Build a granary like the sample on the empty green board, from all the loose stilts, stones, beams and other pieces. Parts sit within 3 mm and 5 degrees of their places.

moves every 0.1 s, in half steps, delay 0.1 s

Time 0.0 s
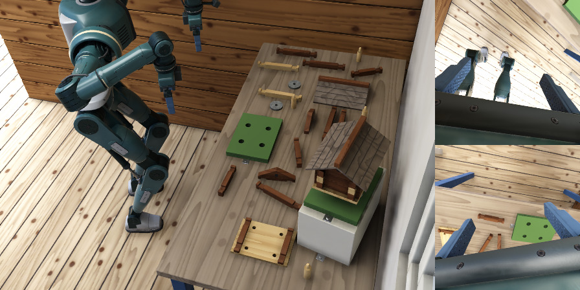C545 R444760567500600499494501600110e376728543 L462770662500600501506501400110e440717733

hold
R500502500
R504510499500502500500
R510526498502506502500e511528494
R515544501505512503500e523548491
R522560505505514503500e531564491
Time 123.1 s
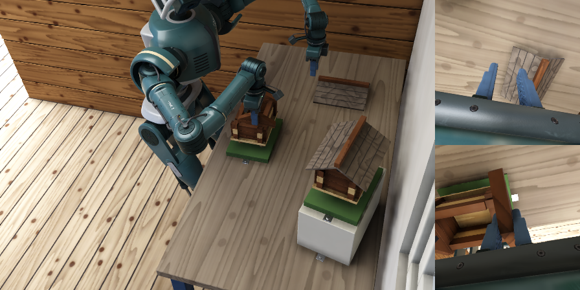C545 R511788566500600500468500405018e464747510 L572796636500600500535500594032e556731709

R478514538 L596528546
R490512519 L594532545
R497504505500500500500 L591536541
R500500500 L570536532
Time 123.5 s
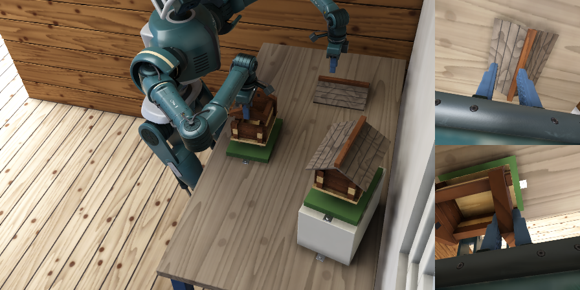C545 R505790575500600500466500406018e467747512 L592801646500600500535500594032e556736710

L545534519500502498500
L522522507
hold
hold
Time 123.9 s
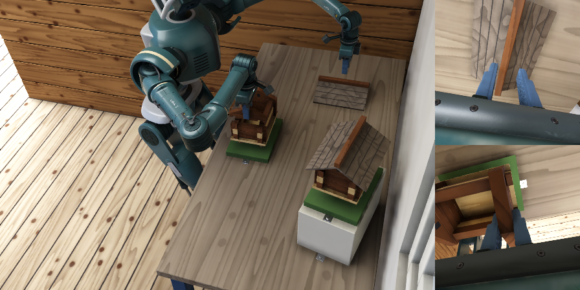C545 R505790575500600500466500406018e467747512 L603808651500600500535500594032e557739709

hold
hold
R500514500 L500518498500500502500
R498528500500500498500 L497540497
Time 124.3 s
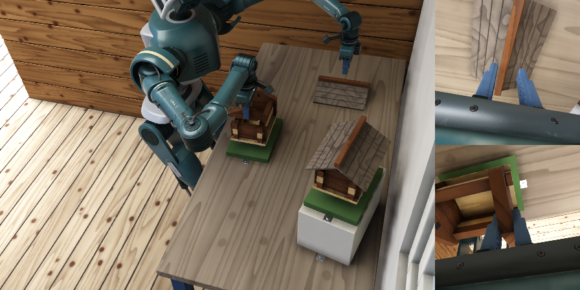C545 R505790575500600500466500406018e467747512 L603808650500600500535500594032e557739709

R498532500 L495558497502498502500e505512487
R500528502 L496562499
R500524500 L498550498
R500520500 L498536498
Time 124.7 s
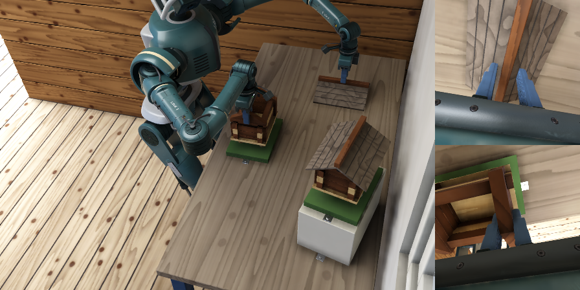C545 R505797575501600500466500406018e466750512 L602820650499600501535499594032e558742706

R500512500 L500518500
hold
L500500500
hold
R500500500500500500514 L500500500500500500469
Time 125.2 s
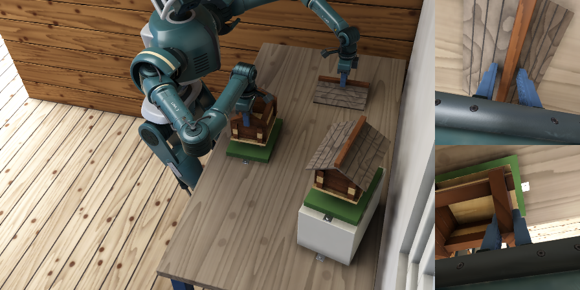C545 R505799575501600500466500406018e466752512 L602823650499600501535499594032e559744705

hold
hold
hold
hold
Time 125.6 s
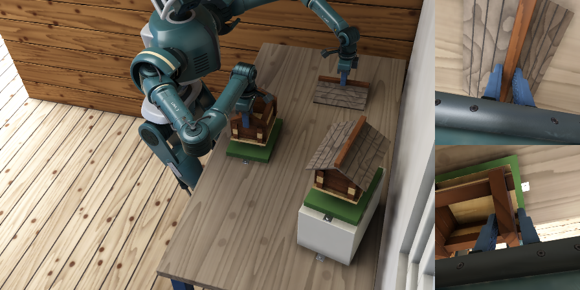C545 R505799575501600500466500406032e466752512 L602823650499600501535499594016e559744705

hold
R500498500 L500496500
R500488500 L498478498500506500500
R500474500 L495452497500512500500
R500454500 L486422491500522500500
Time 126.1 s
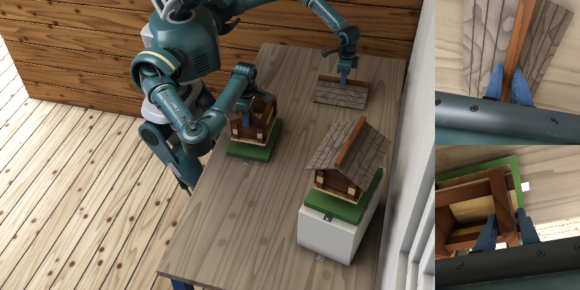C545 R505798575501600500466500406032e466752512 L602822650499600501536499593016e559743706

R500442498 L474406483498530500500
R497440486 L459402472498536502500
R494450471 L445410465500536502500
R489468449 L435420457500536500500
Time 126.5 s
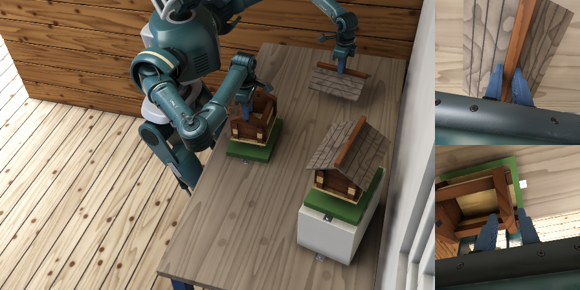C545 R505787574501600500466500406032e466746511 L597804647499600500554500584016e557737708

R485486434 L429428454500536500500
R484498426 L424436453500536502500e497466488
R483504424 L419440450500536502500e499464478
R484510426 L417446449500536500500e500468473
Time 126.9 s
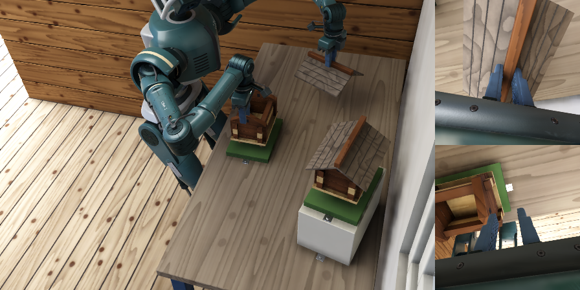C545 R502783562501600500466501406032e454745507 L582789638499600501574500567016e556730707

R484514426 L415450447500536500500e503474467
R484514426 L414454445500536502500e503470458
R484518428 L412458444498536502500e502470454
R484520428 L412462444498536500500e501472451
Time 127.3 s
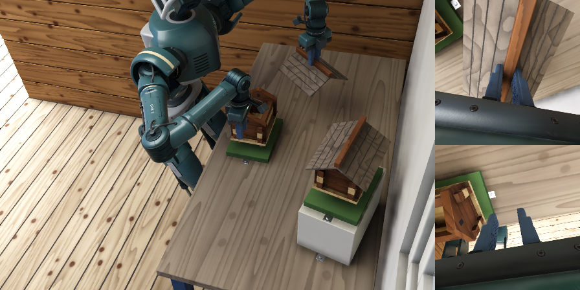C545 R499785546501600500466500406032e439747503 L565778627499600501589500546016e557724700

R484522428 L410466444498536500500e500472443
R485526430 L408470444500536502500e498474435
R485528432 L407474443500536502500e495474431
R486532437 L407478443500536500500e492476428
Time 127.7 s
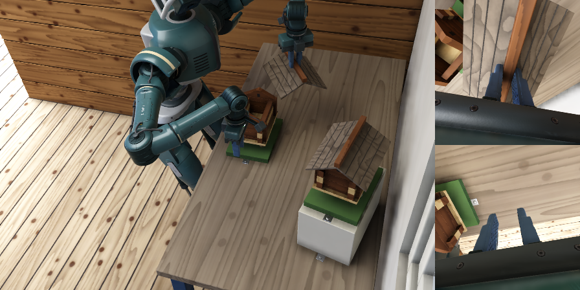C545 R495790531500600500466500406032e427749503 L546771615499600501598501521016e557718689

R488534445 L407484443498536500500e489480423
R491534461 L406492443498536500500e484482419
R495528479 L408502444498536502500
R498516492 L412518446500536502500
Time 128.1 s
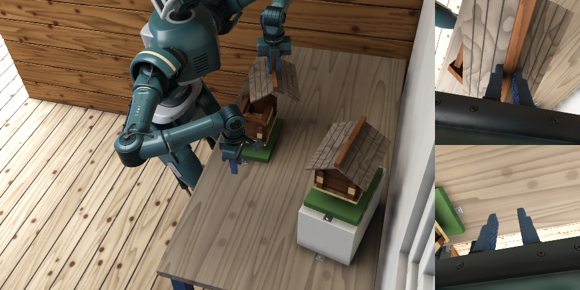C545 R493797520500600500466500406032e420750504 L527768603499600501600501495016e554713672

L420536452500534500500
L443548465498528500500
L471548482498522500500
L491530496
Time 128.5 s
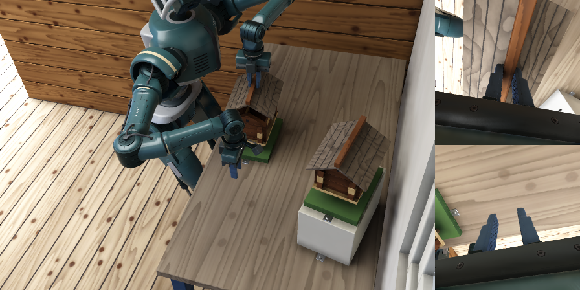C545 R492799518500600500466500406032e419750504 L511774593499600501596501471016e551715656

L498510500500504500500
hold
hold
L504512501
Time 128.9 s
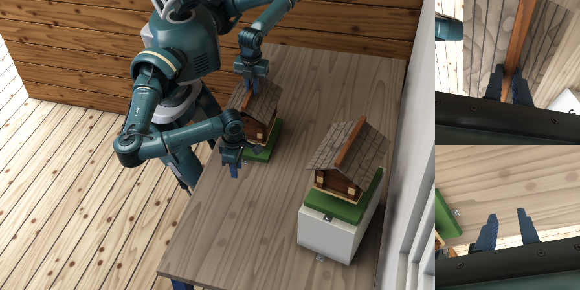C545 R493799519501600500466500406032e420750504 L510778592499600501594501466016e551717654

L509526504499498496500
L507534505
L502534502
L500532500
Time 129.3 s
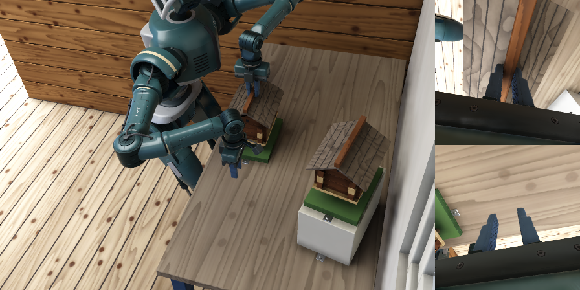C545 R493799519501600500466500406032e420750504 L511783593501600500594499467016e552719654

L500526500
L500516502
hold
hold
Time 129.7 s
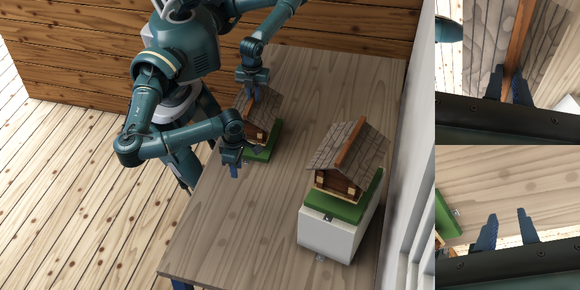C545 R493799519501600500466500406032e420750504 L511788593500600500594500467016e553721654

L502506500500500500513
hold
hold
hold
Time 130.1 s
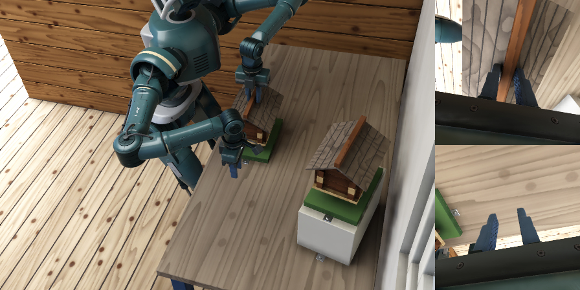C545 R493799519500600500466500406032e420750504 L511789593500600500594500467028e553722654

L498494500
L500478500
L503460503
L513450524
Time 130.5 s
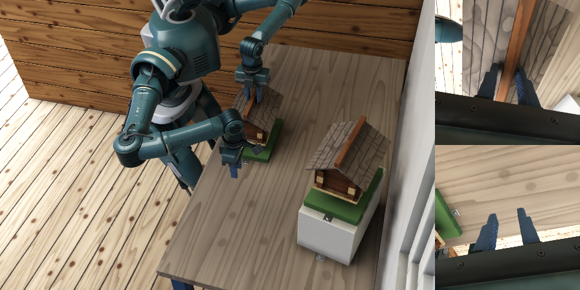C545 R493799519500600500466500406032e420750504 L511787593500600500594500467029e553721654

L525450550e509474561
L538464571e517482584
L545482582
L548498588
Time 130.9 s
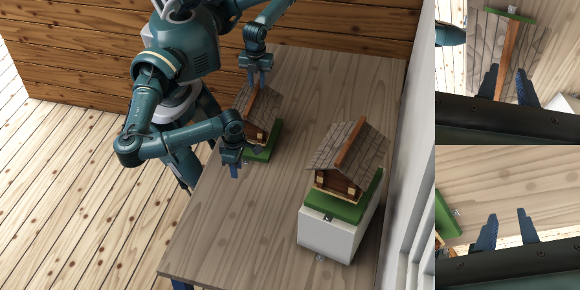C545 R493799519501600500466500406032e420750504 L516778602501600500594499467029e554716665

L548506590
L546512590
L546518586
L545526584e492530604
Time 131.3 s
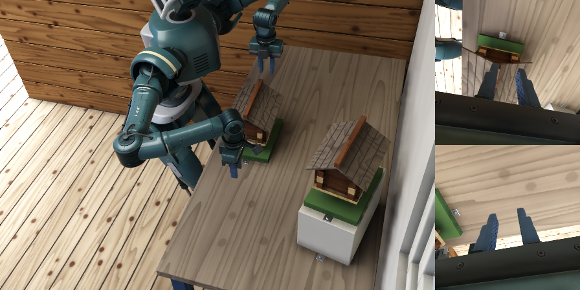C545 R493799519501600500466500406032e419750504 L525778620500600500594499467029e558720688

L541532577
L531536559
L518536535
L509524514
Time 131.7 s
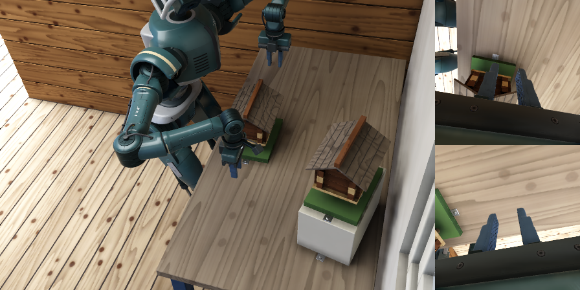C545 R493799519501600500466500406032e419750504 L534785636500600500594500467029e556728707

hold
hold
hold
hold
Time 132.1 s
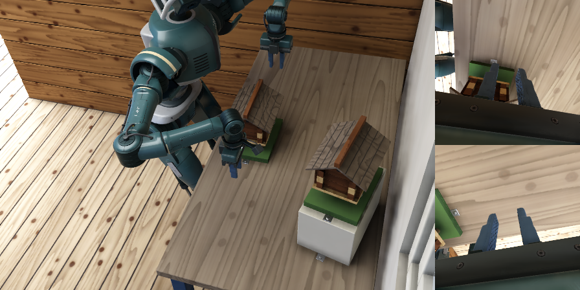C545 R493799519501600500466500406032e420750504 L535788638500600500594500467029e555730710

hold
hold
hold
hold
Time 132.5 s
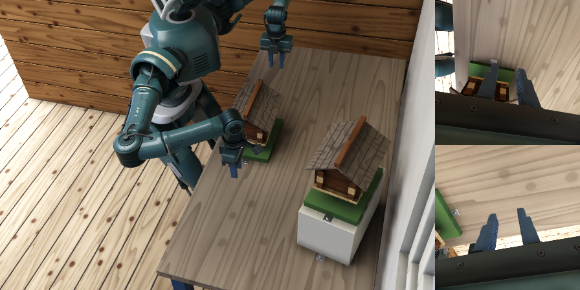C545 R493799519501600500466500406032e420750504 L535788638500600500594500467029e555729709

hold
hold
hold
hold
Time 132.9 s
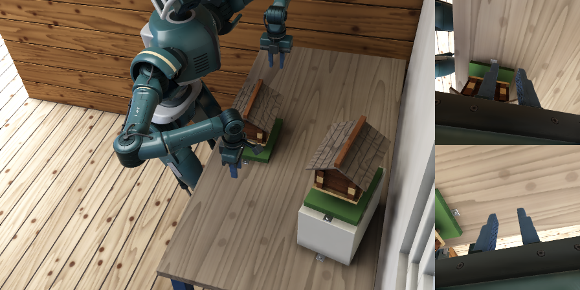C545 R493799519501600500466500406032e420750504 L535788638500600500594500467029e555729709

done
